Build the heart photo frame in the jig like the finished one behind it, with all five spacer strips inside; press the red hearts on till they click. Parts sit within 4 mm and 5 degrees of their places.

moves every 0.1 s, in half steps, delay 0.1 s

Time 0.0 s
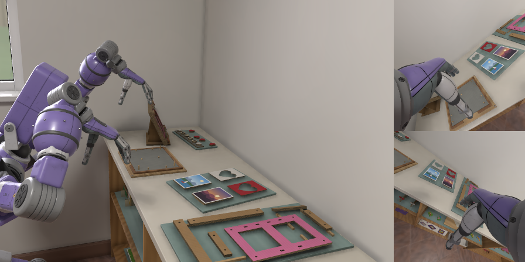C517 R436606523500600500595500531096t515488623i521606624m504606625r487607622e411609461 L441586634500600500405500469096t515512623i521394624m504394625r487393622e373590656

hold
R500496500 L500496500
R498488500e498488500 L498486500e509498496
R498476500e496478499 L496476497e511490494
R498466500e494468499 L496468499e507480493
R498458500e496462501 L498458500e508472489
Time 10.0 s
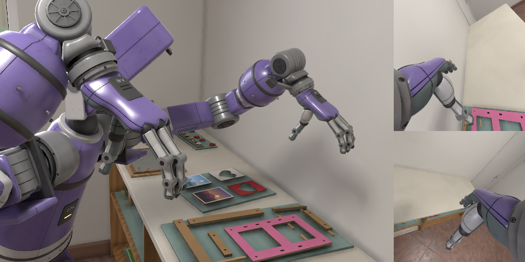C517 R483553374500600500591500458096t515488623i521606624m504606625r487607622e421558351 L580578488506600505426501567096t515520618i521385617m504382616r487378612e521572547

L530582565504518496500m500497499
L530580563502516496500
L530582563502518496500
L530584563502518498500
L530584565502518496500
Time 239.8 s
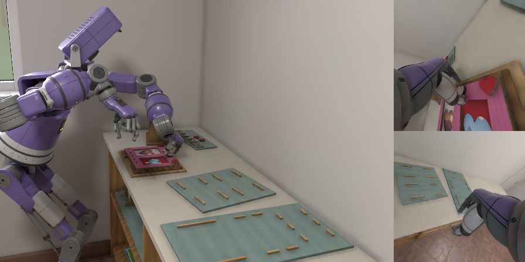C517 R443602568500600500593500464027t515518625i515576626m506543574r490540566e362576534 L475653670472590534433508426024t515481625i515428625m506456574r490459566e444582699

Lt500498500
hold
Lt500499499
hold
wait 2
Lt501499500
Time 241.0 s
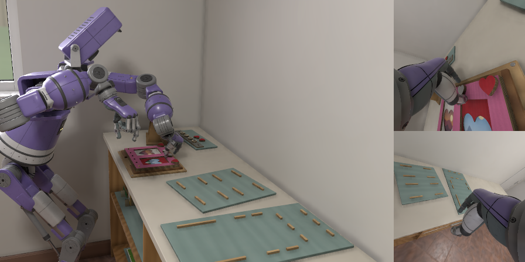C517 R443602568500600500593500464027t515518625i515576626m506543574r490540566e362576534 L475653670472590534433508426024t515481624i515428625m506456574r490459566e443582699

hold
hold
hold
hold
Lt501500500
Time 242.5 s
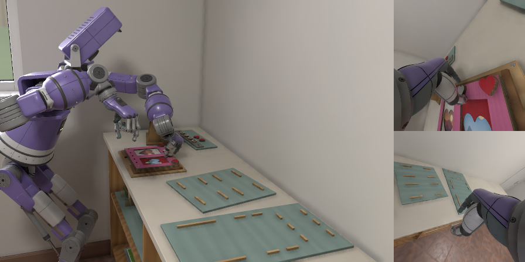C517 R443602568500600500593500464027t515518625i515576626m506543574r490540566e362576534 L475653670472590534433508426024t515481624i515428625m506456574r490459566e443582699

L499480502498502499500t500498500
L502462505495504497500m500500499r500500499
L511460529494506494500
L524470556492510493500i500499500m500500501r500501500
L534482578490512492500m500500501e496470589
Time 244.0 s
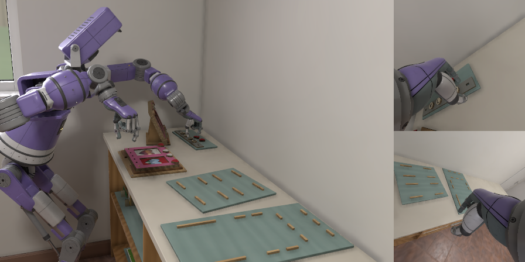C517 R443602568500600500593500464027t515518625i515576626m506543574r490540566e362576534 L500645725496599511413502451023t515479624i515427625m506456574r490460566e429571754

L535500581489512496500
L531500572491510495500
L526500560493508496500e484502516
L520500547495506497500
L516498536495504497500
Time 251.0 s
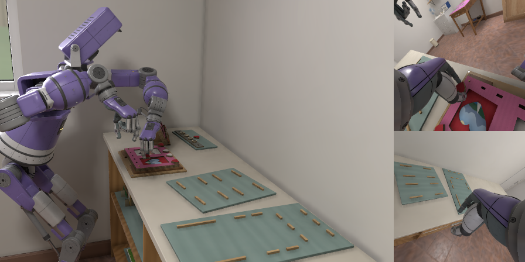C517 R443602568500600500593500464027t515518625i515576626m506543574r490540566e362576534 L449645642501600500523500597016t516474624i515430626m506456573r490460564e440579735

L484524484500516500500e506514481
L494524494500510500500
L499514497
L500506500500502500500
hold
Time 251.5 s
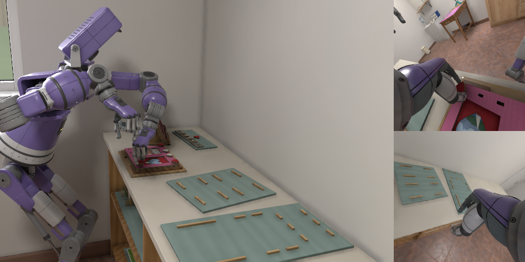C517 R443602568500600500593500464027t515518625i515576626m506543574r490540566e362576534 L444651638500600500535500594016t516474624i515430626m506456573r490460564e441583729

hold
hold
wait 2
L499500502495498502500
L498500504490494501500
L498502504493496501500
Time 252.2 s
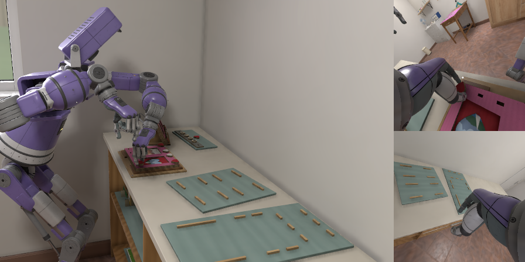C517 R443602568500600500593500464027t515518625i515576626m506543574r490540566e362576534 L444651638499600497534503594016t516474624i515430626m506456573r490460564e441584730

L500504500
L501506498
L500506500
L500506500
L500506500
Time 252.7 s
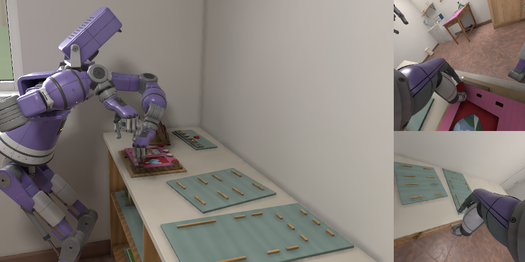C517 R443602568500600500593500464027t515518625i515576626m506543574r490540566e362576534 L444652638500600495533505594016t516474624i515430626m506456573r490460564e440586732

hold
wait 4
L500502500
Lt501500500i500501500
L500502500t500501500i500499500
Lt500502500i500498500
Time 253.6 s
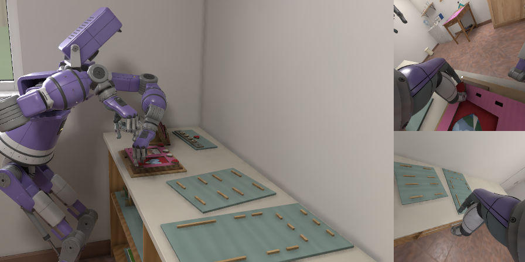C517 R443602568500600500593500464027t515518625i515576626m506543574r490540566e362576534 L444653638500600495533505594016t516474624i515430626m506456573r490460564e440586732

Lt500503500i500497500
Lt500505500i500496500
Lm500500501r500500501
hold
L500498500t500502501m500500501r500500502
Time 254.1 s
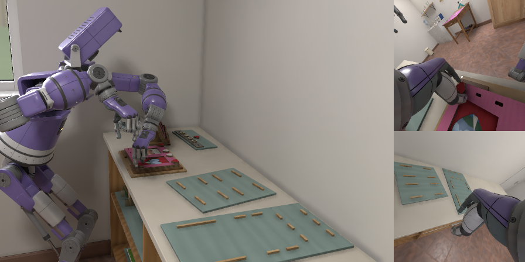C517 R443602568500600500593500464027t515518625i515576626m506543574r490540566e362576534 L444653638500600495533505594024t516480624i515425626m506456573r490460565e440586732

L500484500m500500501
L502468501
L502464501
L500470500e500478504
L498482499
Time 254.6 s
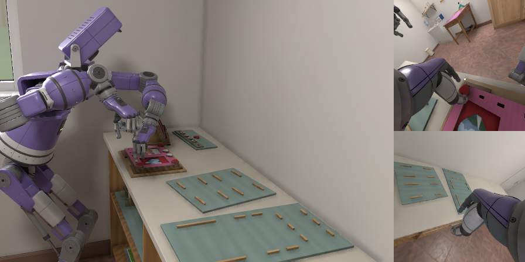C517 R443601568500600500593500464027t515518625i515576626m506543574r490540566e362576534 L444647638500600495533505594026t516481625i515425626m506456574r490460566e440584733

Lt499500500
L500500500
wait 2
Le503468495
Le505438482
Le504432477
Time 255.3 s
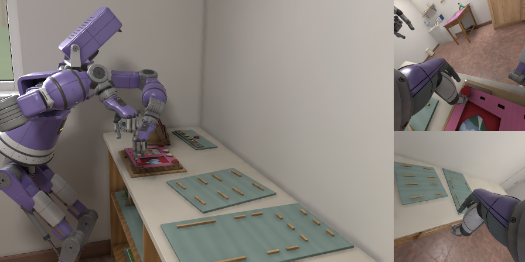C517 R443602568500600500593500464027t515518625i515576626m506543574r490540566e362576534 L444645638499600495533505594026t515481625i515425626m506456574r490460566e441579732

Re500500500 Le500434475
Re499502502 Le499440472
Le497444473
Le496450470
Le495456472
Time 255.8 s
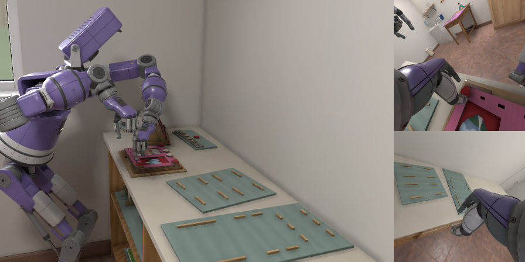C517 R443602568500600500593500464027t515518625i515576626m506543574r490540566e362576534 L444645638500600495533505594026t515481625i515425626m506456574r490460566e441562725

Le495464472
Le494466474
Le495478484
hold
hold
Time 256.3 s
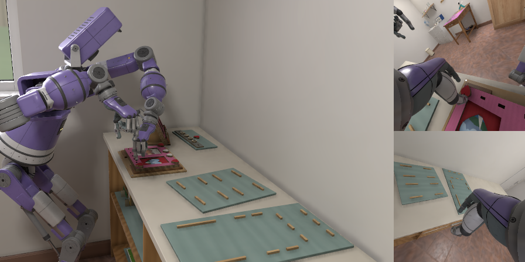C517 R443602568500600500593500464027t515518625i515576626m506543574r490540566e362576534 L444645638500600495533505594026t515481625i515425626m506456574r490460566e439553718

L503500504
L511500522
L521500546e496518553
L531500567e492536580
L540500584e485544594
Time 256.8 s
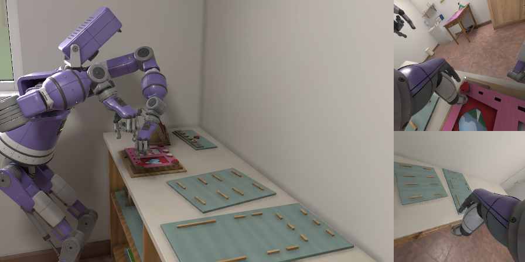C517 R443602568500600500593500464027t515518625i515576626m506543574r490540566e362576534 L446645643500600495533505594026t515481625i515425626m506456574r490460566e439555723

L545500593e478550593
L548500595500500500500e473556590
L547502597e468560578
L548502599e466546566
L550500600e471528548
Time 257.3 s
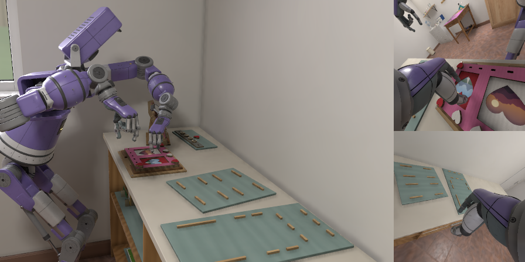C517 R443602568500600500593500464027t515518625i515576626m506543574r490540566e362576534 L459645668500600494533505594026t515481625i515425626m506456574r490460566e433569748

L549498598e477514533
L549502598e481516526
L548498595500498500500e485510519
L546502599500492496500e484506521
L546500599500484491500
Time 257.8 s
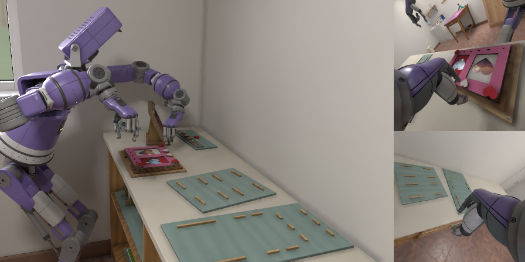C517 R443602568500600500593500464027t515518625i515576626m506543574r490540566e362576534 L472645695500600494533506594026t515481625i515425626m506456574r490460566e427575758

L547500601500478488500
L545500596501474487500
L545500593502470485500e474504527
L544500595502470485500e477498521
L543500592503472486500
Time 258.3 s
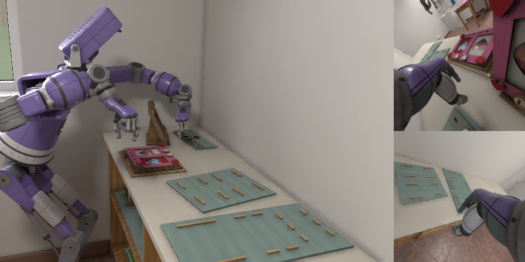C517 R443602568500600500593500464027t515518625i515576626m506543574r490540566e362576534 L486645722512599495512504599026t515481625i515425626m506456574r490460566e419577766

L543502592504470484500
L541502587503472486500
L540498584505474487500
L535500577506478489500
L531500563505482491500
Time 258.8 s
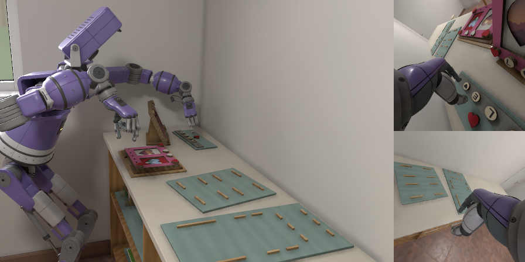C517 R443602568500600500593500464027t515518625i515576626m506543574r490540566e362576534 L498645747525597502486501599026t515481625i515425626m506456574r490460566e416579769

L527502551502486492500
L520500538503490495500
L511500522502494496500
L506500510
L502500505
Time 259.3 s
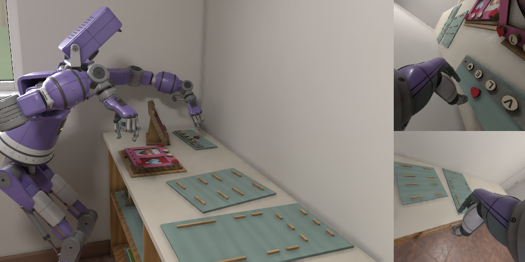C517 R443602568500600500593500464027t515518625i515576626m506543574r490540566e362576534 L504645759530595507475500597026t515481625i515425626m506456574r490460566e418582767

hold
hold
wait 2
L497522501
L495544502
L496552500
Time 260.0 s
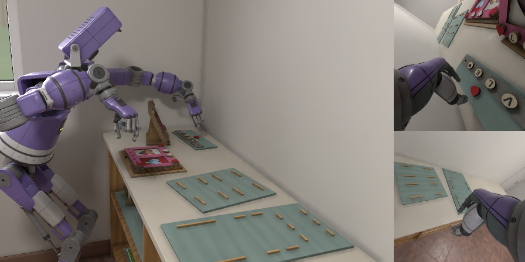C517 R443601568500600500593500464027t515518625i515576626m506543574r490540566e362576534 L504647760530595508475500597026t515481625i515425626m506456574r490460566e418583767

L497548501
L498536499
L498528499
L499516502
hold
